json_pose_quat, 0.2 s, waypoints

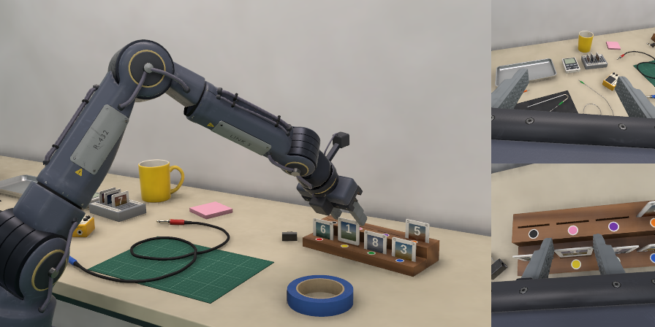R 493 -657 880, 61 -33 -72, -48 -88 -1, 49. L 428 300 1115, 70 -64 -31, -68 -73 -2, 110. Base. Camera -834 -781 1334, 94 23 -25, 23 -97 -3
{"right": {"position": [0.493, -0.657, 0.880], "rotation": [0.091, 0.898, -0.233, 0.361], "gripper": 0.049}, "left": {"position": [0.428, 0.300, 1.115], "rotation": [0.206, 0.750, -0.304, 0.550], "gripper": 0.110}, "base": [0.000, 0.000, 0.000]}

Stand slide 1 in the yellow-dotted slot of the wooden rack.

{"right": {"position": [0.493, -0.656, 0.876], "gripper": 0.046}, "left": {"position": [0.429, 0.300, 1.115], "rotation": [0.207, 0.750, -0.303, 0.550]}}
